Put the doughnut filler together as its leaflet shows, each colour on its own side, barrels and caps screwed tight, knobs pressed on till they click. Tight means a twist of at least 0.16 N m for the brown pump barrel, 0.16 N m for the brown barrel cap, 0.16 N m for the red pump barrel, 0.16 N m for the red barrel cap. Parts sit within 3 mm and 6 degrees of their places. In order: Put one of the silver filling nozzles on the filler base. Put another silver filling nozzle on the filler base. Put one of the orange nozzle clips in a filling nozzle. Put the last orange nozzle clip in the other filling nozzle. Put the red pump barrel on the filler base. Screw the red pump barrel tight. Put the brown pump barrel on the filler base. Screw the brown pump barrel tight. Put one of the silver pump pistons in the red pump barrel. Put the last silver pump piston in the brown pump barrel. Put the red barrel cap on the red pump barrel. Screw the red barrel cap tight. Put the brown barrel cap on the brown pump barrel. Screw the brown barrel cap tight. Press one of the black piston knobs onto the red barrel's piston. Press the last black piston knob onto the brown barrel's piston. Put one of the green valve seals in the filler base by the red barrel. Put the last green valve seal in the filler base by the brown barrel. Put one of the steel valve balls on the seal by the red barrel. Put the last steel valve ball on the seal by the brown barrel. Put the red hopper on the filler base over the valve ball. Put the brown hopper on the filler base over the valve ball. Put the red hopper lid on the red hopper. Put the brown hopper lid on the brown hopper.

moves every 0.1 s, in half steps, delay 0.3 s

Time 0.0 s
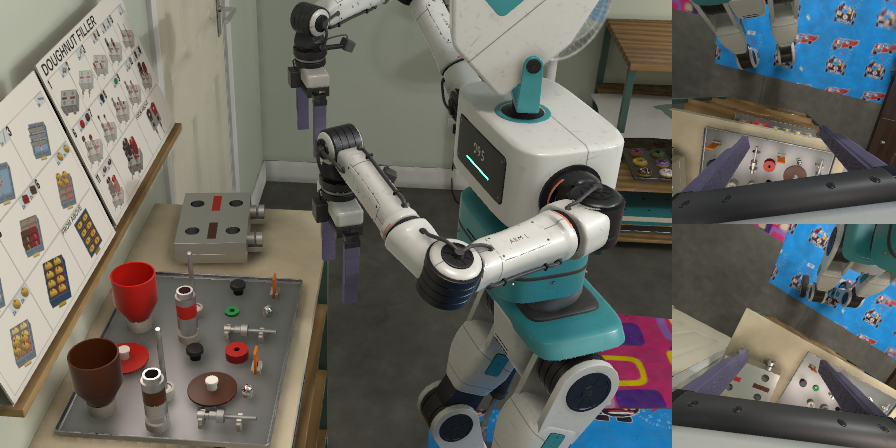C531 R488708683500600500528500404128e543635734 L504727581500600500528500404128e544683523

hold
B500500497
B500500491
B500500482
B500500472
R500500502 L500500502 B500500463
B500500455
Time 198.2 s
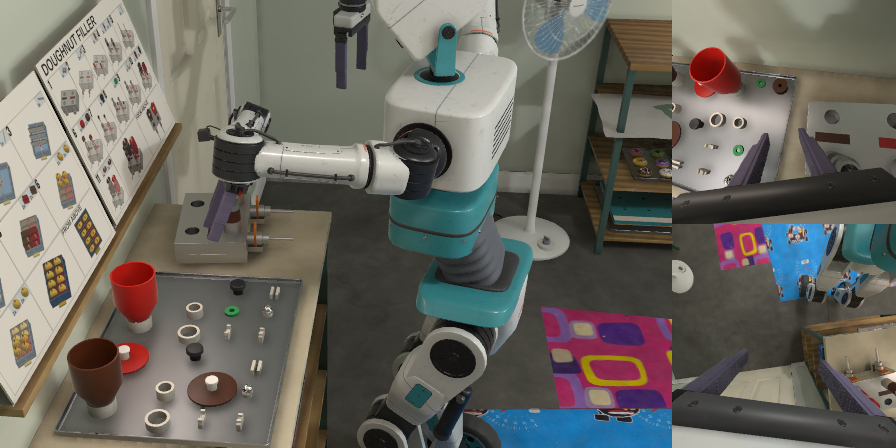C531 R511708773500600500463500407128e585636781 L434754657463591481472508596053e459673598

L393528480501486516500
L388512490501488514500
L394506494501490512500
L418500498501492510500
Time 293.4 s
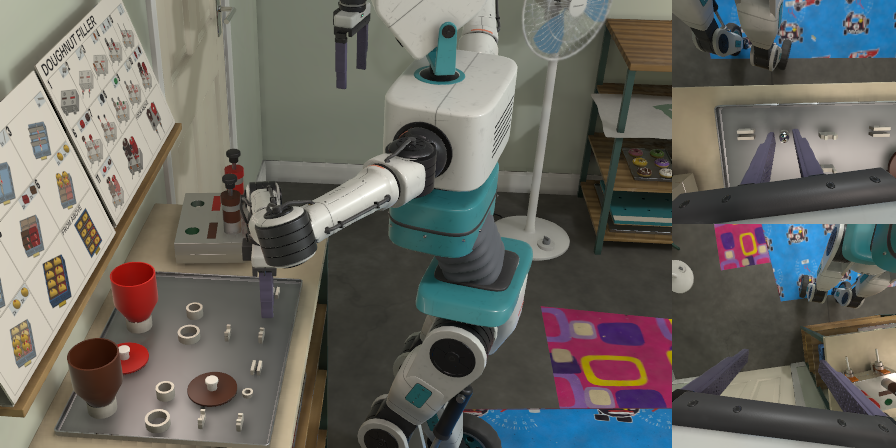C531 R511708773500600500463500407128e585635781 L467775622500600500504500400032e482686552

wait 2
L491476509500502502500
L482450522500504504500
L468432541499506506500
L455426556501508508500
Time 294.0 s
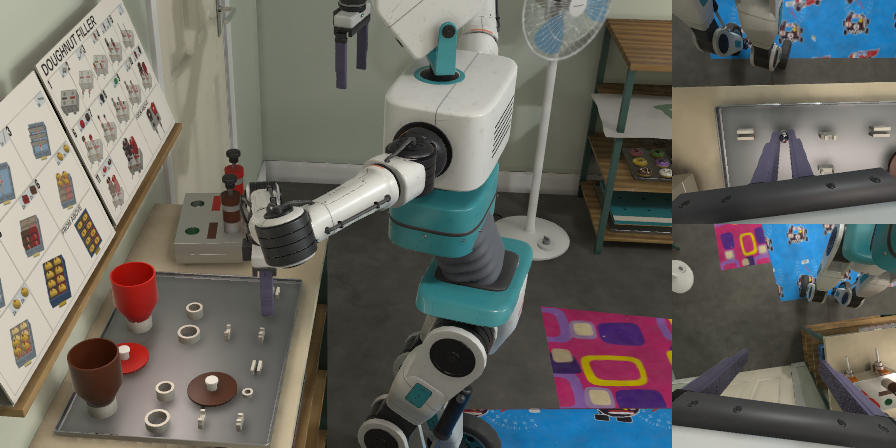C531 R511708773500600500463500407128e585635781 L467775622500600500504500400016e482686552

L443432569501510510500e455468554
L439444579501510510500e452466564
L434464584501510510500
L431482590503510512500
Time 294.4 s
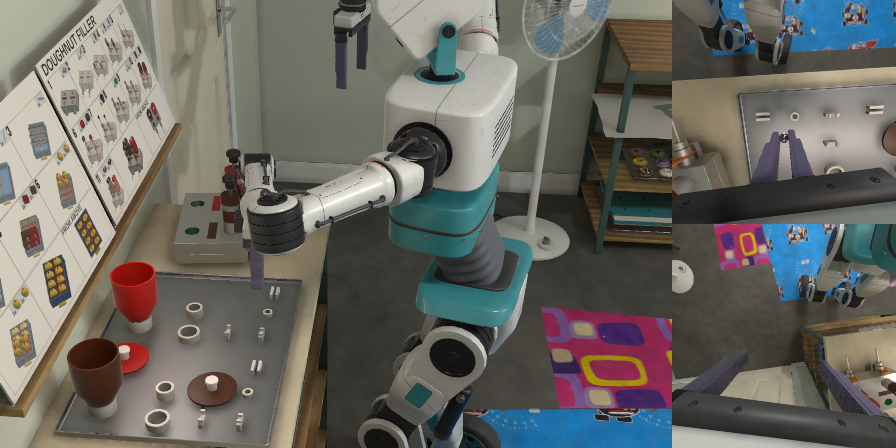C531 R511708773500600500463500407128e585635781 L460762631495600501500501400016e477682558

L429494592503510512500
L429500592503510512500
L427500592503510512500e472498588
L427500590503510512500e478498588
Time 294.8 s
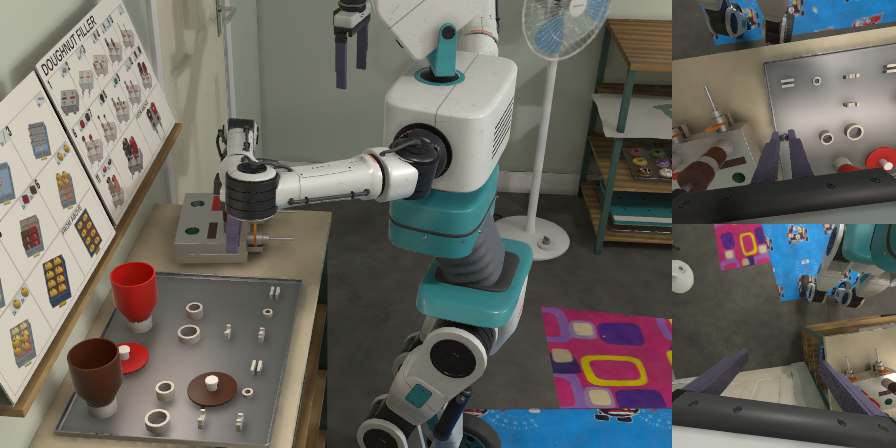C531 R511708773500600500463500407128e585636781 L445753650488599502492501400016e466677575

L432506588503510512500e484504585
L437514578501508512500
L457526550501508512500
L480536522
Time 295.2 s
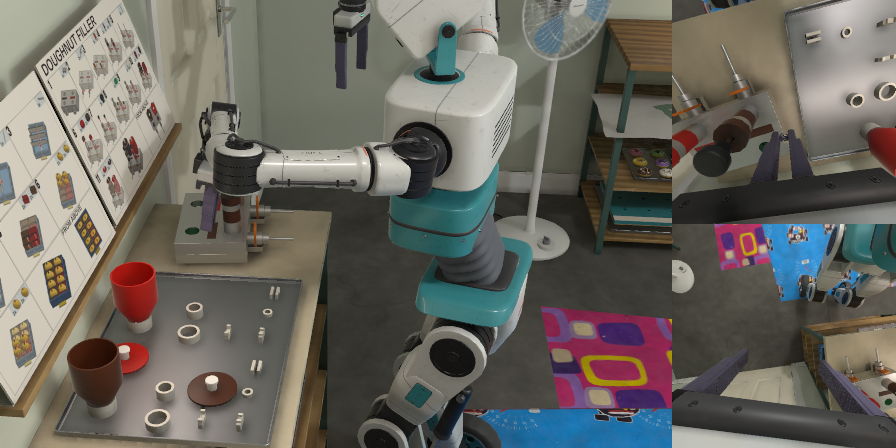C531 R511708773500600500463500407128e585635781 L429752670481598504484501401016e459676595

L491526505502504504500
L496510500502502502500
hold
hold
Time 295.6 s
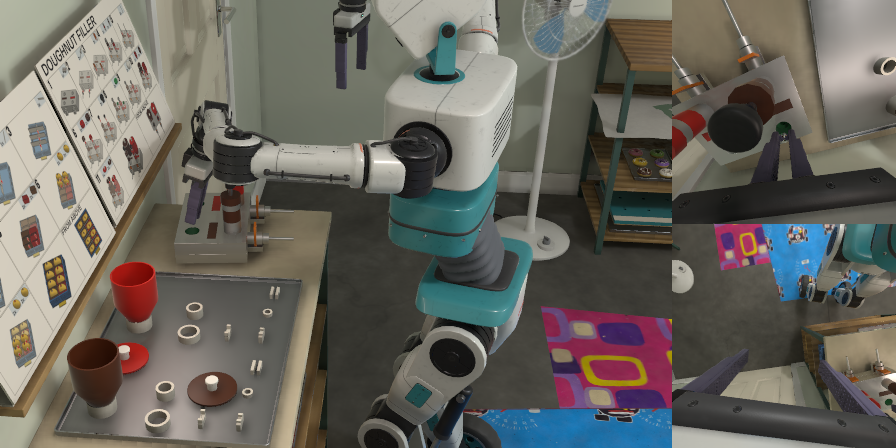C531 R511708773500600500463500407128e585635781 L420758682474596505479500402016e458680607

L500508498
L502518498
L502520498
L500516500
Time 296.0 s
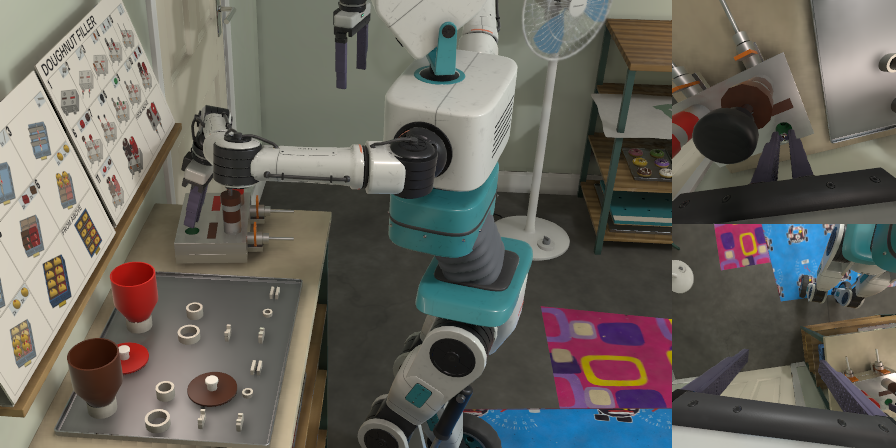C531 R511708773500600500463500407128e585635781 L420759682473596507478500402016e458681607

L500510500
hold
hold
hold
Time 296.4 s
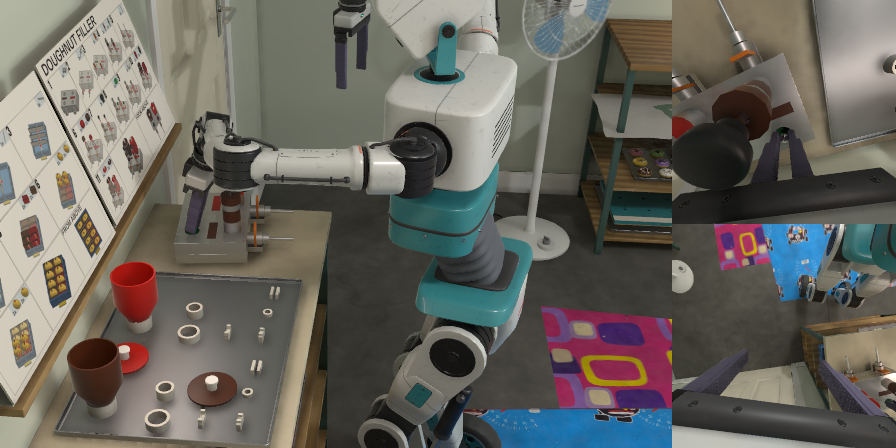C531 R511708773500600500463500407128e585635781 L420763682473596506478500402016e458683607

L500500500500500500514
L500500500500500500512
hold
hold
hold
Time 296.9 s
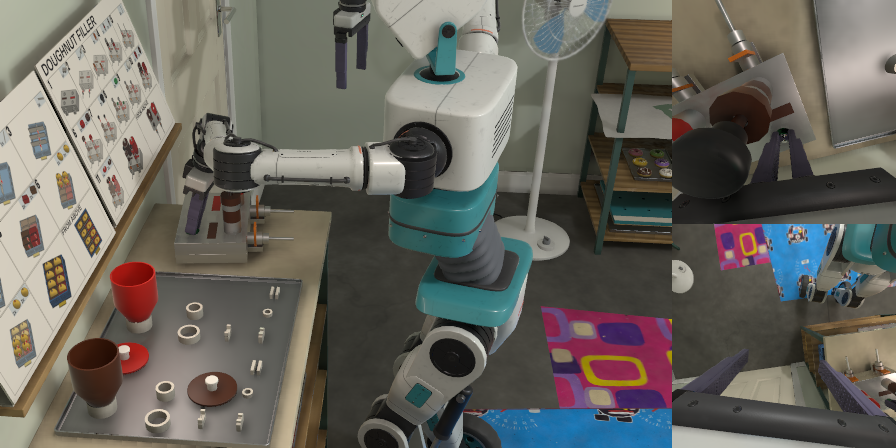C531 R511708773500600500463500407128e585635781 L420763682473596506478500402018e458683607

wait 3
L499476492500500502540
L498452476501500506540
L495450441503500510540e508466432
L492458409503500514540
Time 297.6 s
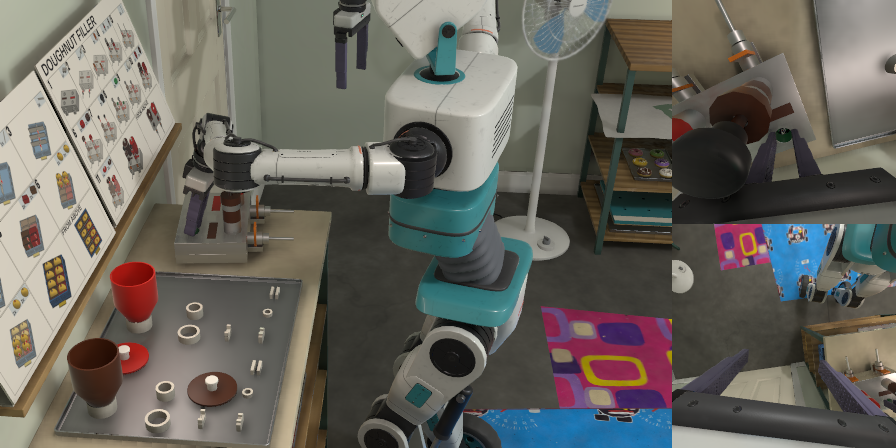C531 R511708773500600500463500407128e585635781 L420763682473596506478500402028e458682606

L490460395503500516540
L490460393503500516540
L490458393503500516540
L492458393505500516529e558496393
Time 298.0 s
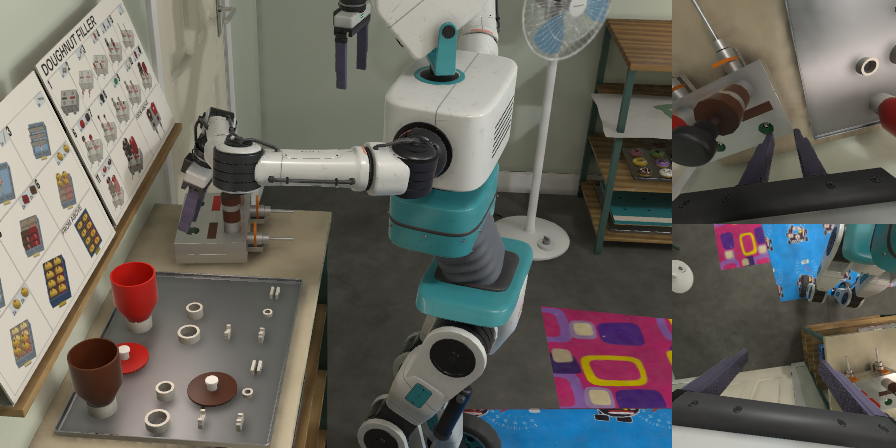C531 R511708773500600500463500407128e585635781 L419752667464593509478500402058e462676586

L492460393505498516500e568498398
L490460393502498518500
L488462392502500518500
L485472396502500518500
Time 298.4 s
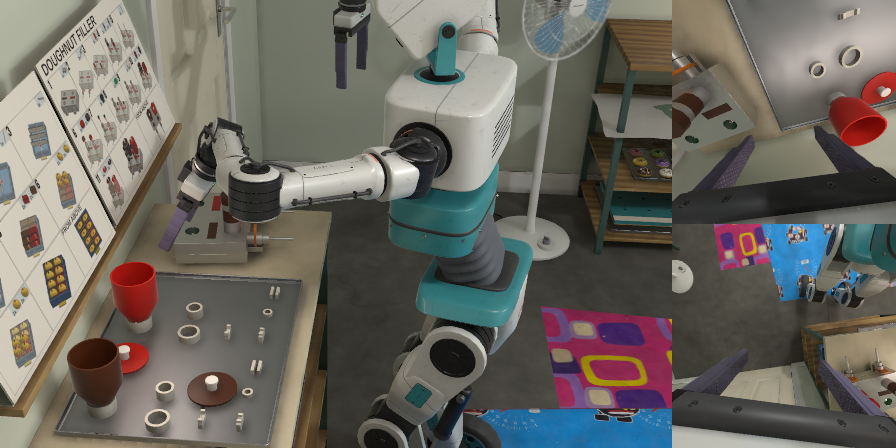C531 R511708773500600500463500407128e585635781 L417743645453588511478501403109e471676566

L472504409504500520500
L458536430504498522500
L462548458503498516500
L473542485501500510500
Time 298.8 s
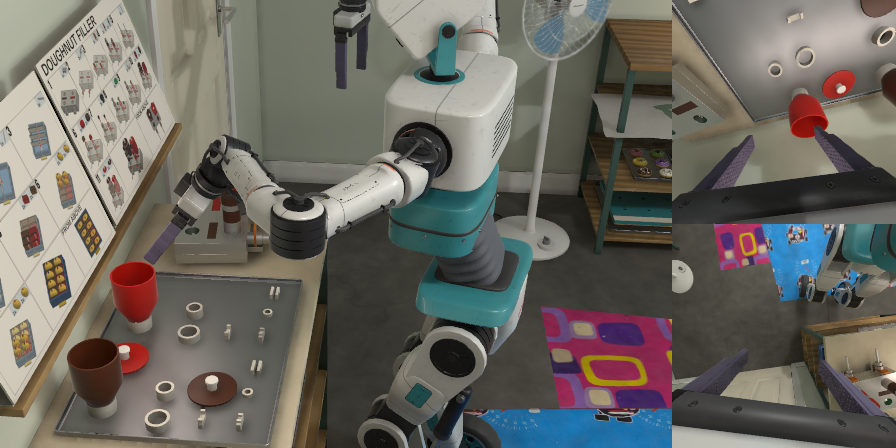C531 R511708773500600500463500407128e585635781 L415736621441580514478500402109e490680546

L486524499501500506500
hold
hold
hold
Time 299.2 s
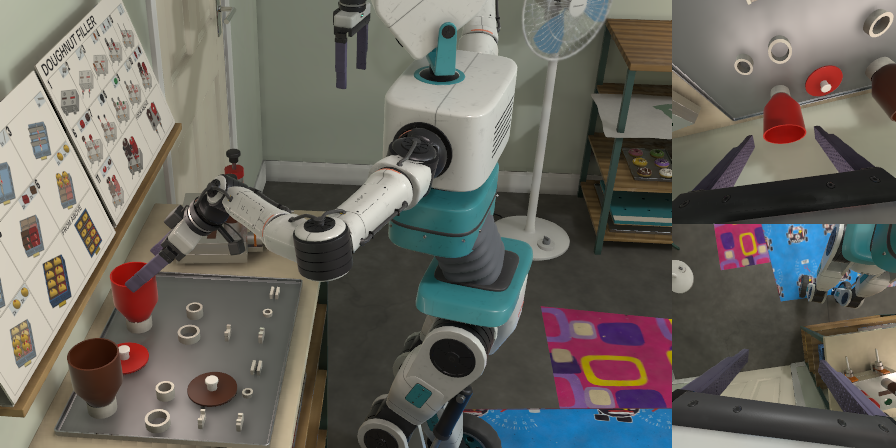C531 R511708773500600500463500407128e585635781 L407744611432571515478500402109e497684541

L490510503
L480520504
L475526506
L475524506
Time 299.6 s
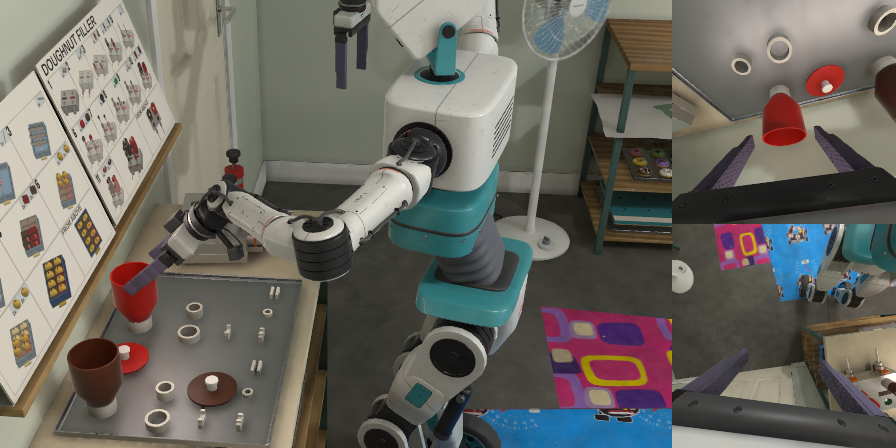C531 R511708773500600500463500407128e585635781 L406745612431570516478500402109e497684541

L479520506
L484518505
hold
L498502500
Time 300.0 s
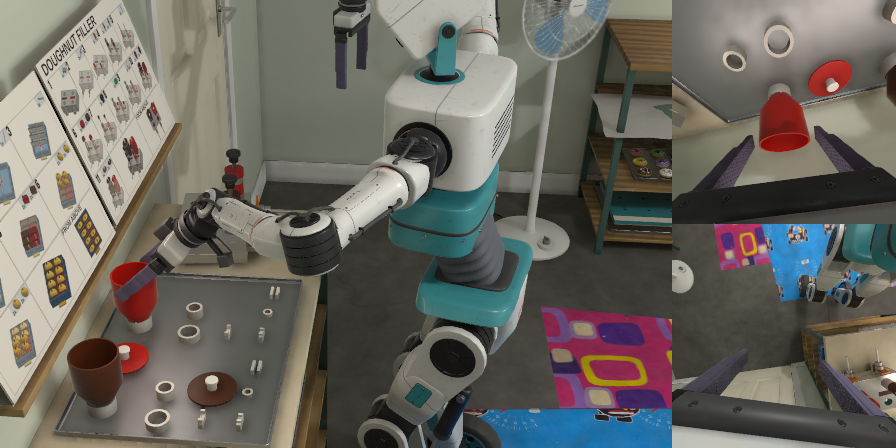C531 R511708773500600500463500407128e585635781 L401750613431571516478500402109e492685544

hold
L500500500500500500460
L500500500500500500460
L500500500500500500460
hold
L500500500500500500460
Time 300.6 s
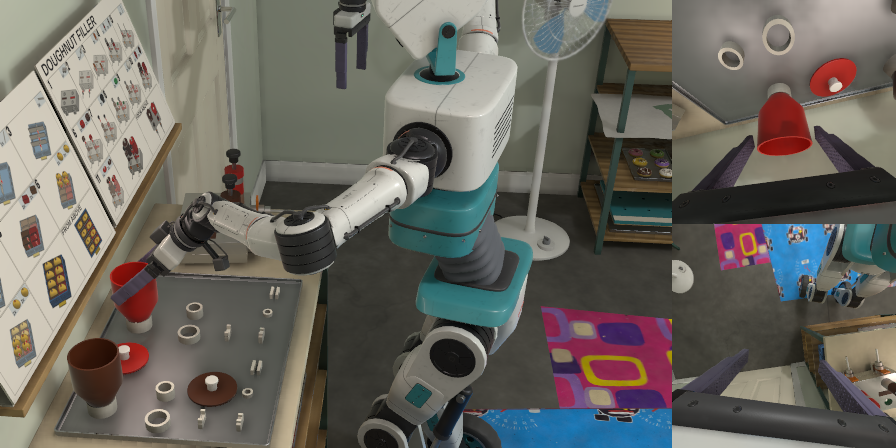C531 R511708773500600500463500407128e585635781 L399752613431571516478500402109e490685545

L500500500500500500460
L500500500500500500490
L500500500500500500490
L500500500500500500490
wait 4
L500474500
L503450506
L521446536e493484509
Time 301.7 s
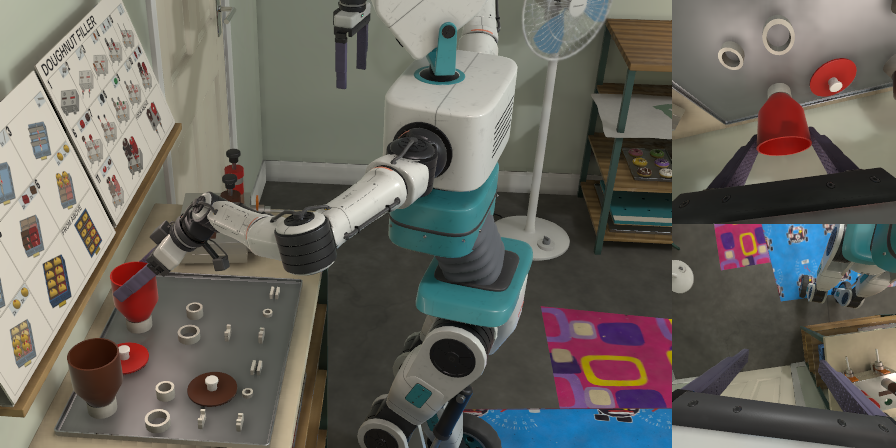C531 R511708773500600500463500407128e585635781 L399752613431571516478500402086e490685545

L536454568e472480523
L544458586
L546462595
L539466602
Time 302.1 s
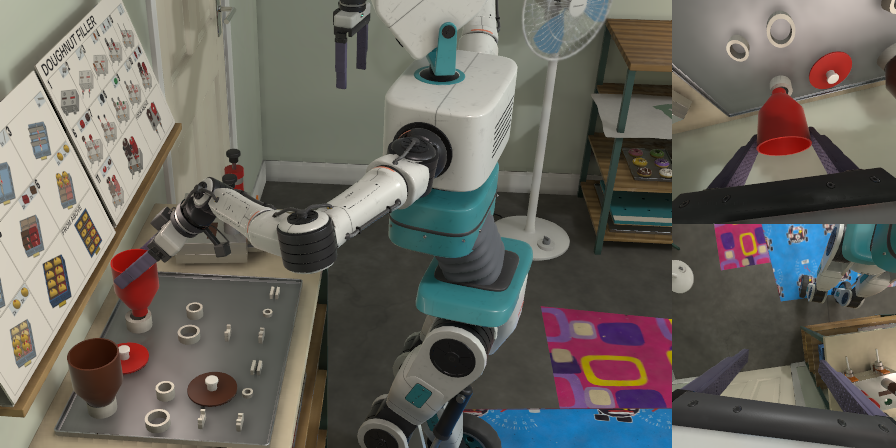C531 R511708773500600500463500407128e585635781 L401744616431571516478500402086e490683545

L530474607
L522486610e431478594
L514494614e436476603
L507498615e446482607
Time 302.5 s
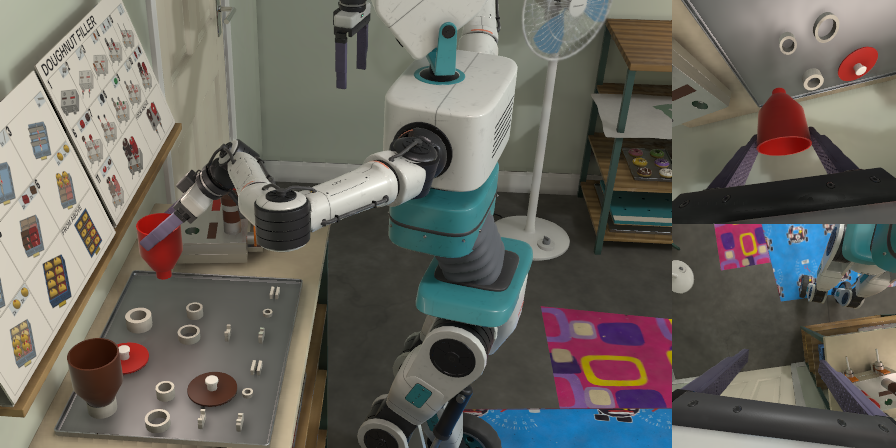C531 R511708773500600500463500407128e585635781 L411735637431570515478500402086e479679556

L505498615
L505498615
L506500613
L506500613e484500609
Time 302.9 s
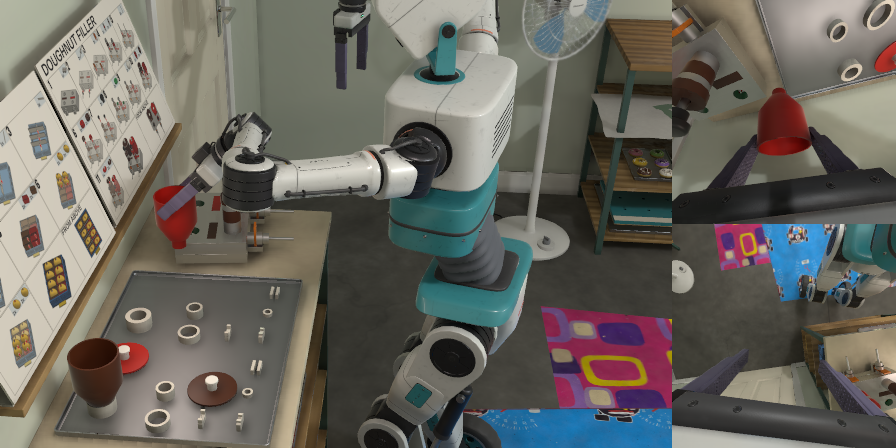C531 R511708773500600500463500407128e585635781 L414734663431571515479500402086e465674578

L506500613e494498610
L506500613e504500613
L504502607
L503508581
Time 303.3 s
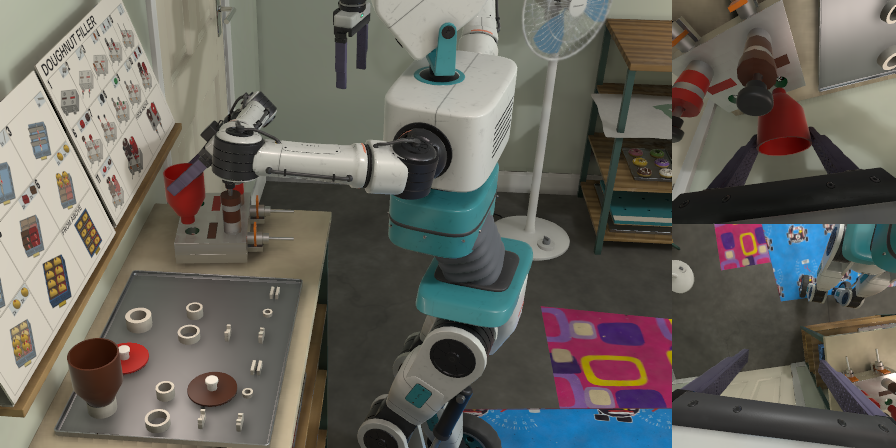C531 R511708773500600500463500407128e585635781 L415734688431571515479500402086e458674604

L501516550
L500512522
hold
hold
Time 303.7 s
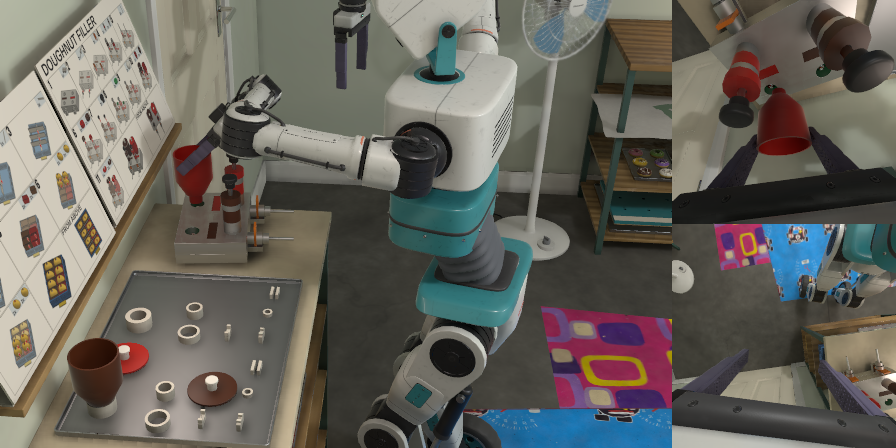C531 R511708773500600500463500407128e585635781 L416735711431571515479500402086e460676626

hold
hold
L500502500
L500506500
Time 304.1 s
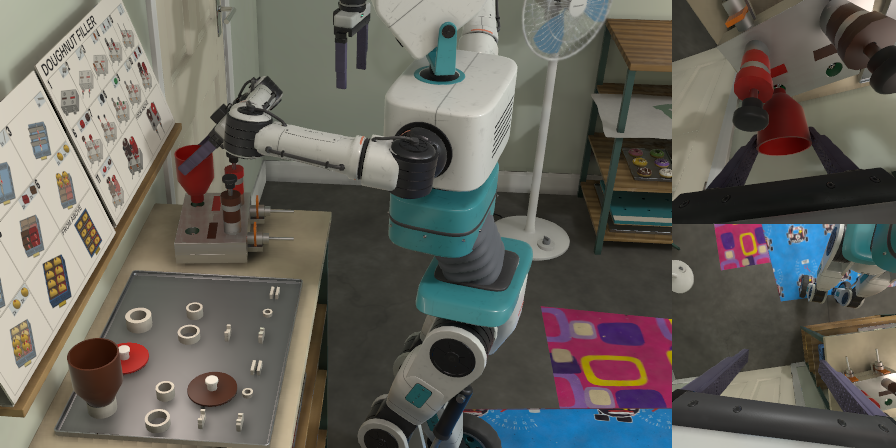C531 R511708773500600500463500407128e585635781 L416736714431571516478500402086e461677629

L500510502
L500512502
L502512500
L502510500
L500510500
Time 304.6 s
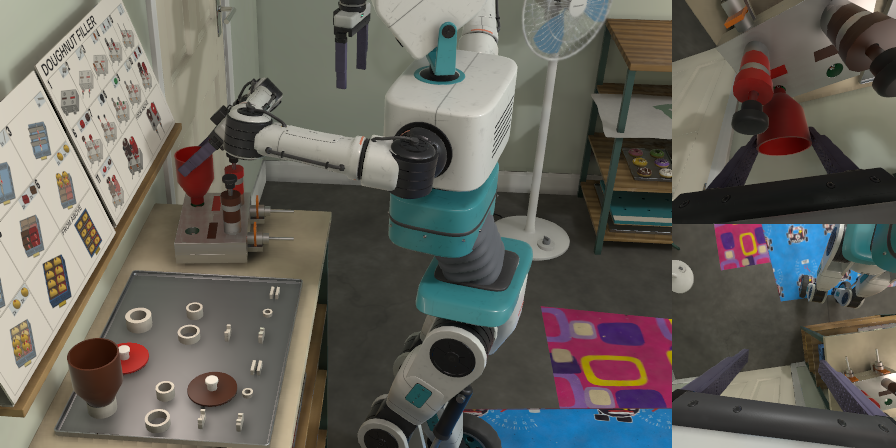C531 R511708773500600500463500407128e585635781 L416737714431571516478500402086e461678629

L500510500
L500510500
L500510500
L500512500
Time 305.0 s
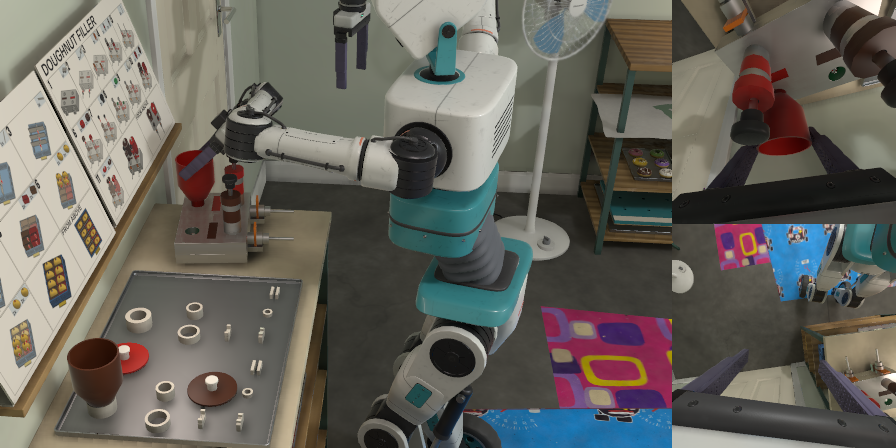C531 R511708773500600500463500407128e585635781 L416741714431571516478500402086e461680629

L500512500
L500510500
L500510500
L500508500e502496504
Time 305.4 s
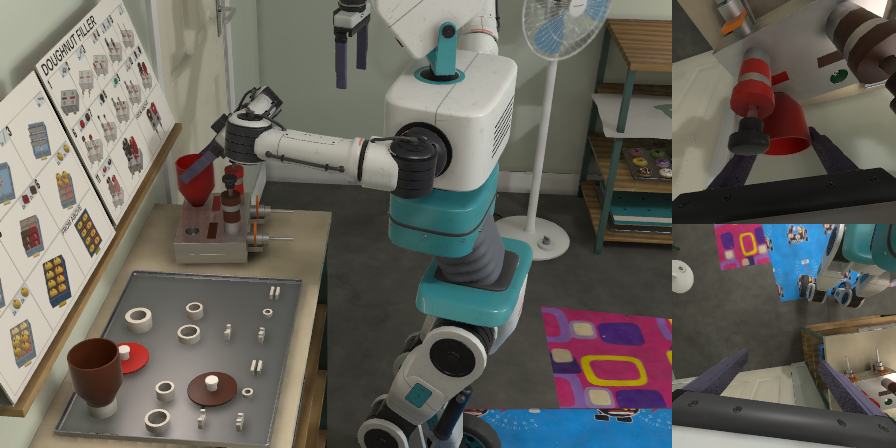C531 R511708773500600500463500407128e585635781 L416743714431571516478500402086e460681629

L500504500e500498500
hold
hold
hold
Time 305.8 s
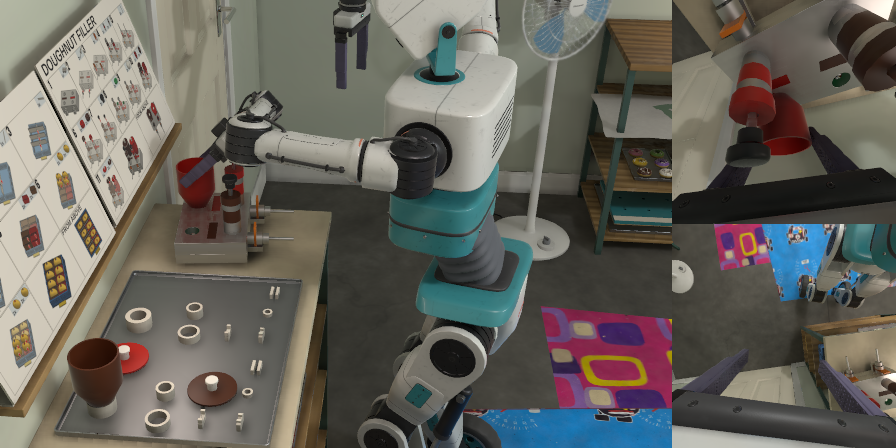C531 R511708773500600500463500407128e585636781 L416745714431571516478500402086e461681630

L500502500500500500516
hold
hold
hold
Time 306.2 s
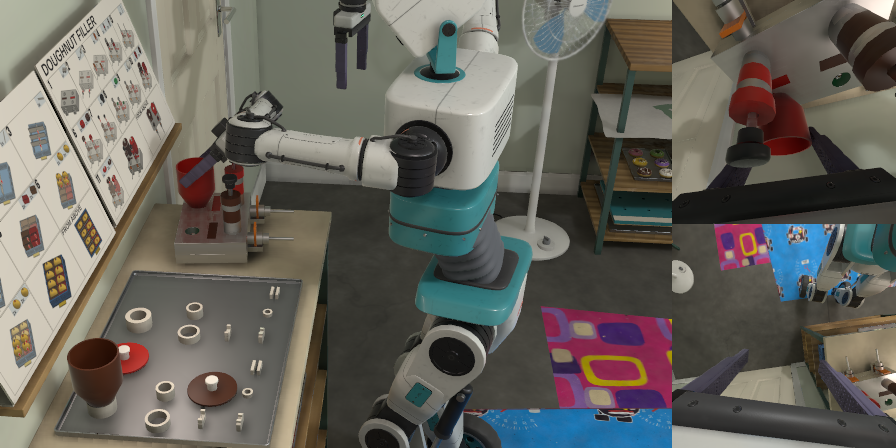C531 R511708773500600500463500407128e585635781 L416745714431570516478500402086e461681630

hold
hold
L500498500
hold
